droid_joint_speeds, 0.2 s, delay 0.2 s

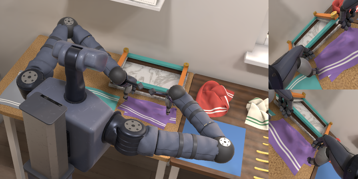R joints 78 64 -82 126 -120 62 -137, 485 -191 840, 0 0 -100, 91 42 0, 42, tips 15 18 125, 21 76 126, 4 75 125, -13 76 122, -27 77 110. L joints 102 17 -107 121 58 -85 113, 449 0 840, 0 0 -100, -100 -7 0, 42, tips 15 -18 124, 21 -76 126, 4 -75 125, -12 -76 122, -28 -78 109. Torso joints 564. Base. Camera -729 -630 2144, 65 33 -69, 52 -85 8

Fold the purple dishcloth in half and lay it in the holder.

[-0.01, 0.16, 0.03, 0.28, -0.03, 0.07, 0.12, 0.56, 0.000, 0.000, 0.000, 0.000, 0.000, 0.000, 0.000, 0.000, 0.000, 0.000, 0.000, 0.000, 0.000, 0.000, 0.000, 0.01, 0.00, 0.04, 0.14, 0.03, -0.09, 0.10, 0.56, 0.000, 0.000, 0.000, 0.000, 0.000, 0.000, 0.000, 0.000, 0.000, 0.000, 0.000, 0.000, 0.000, 0.000, 0.000, 0.000, 0.000, 0.000, 0.00]
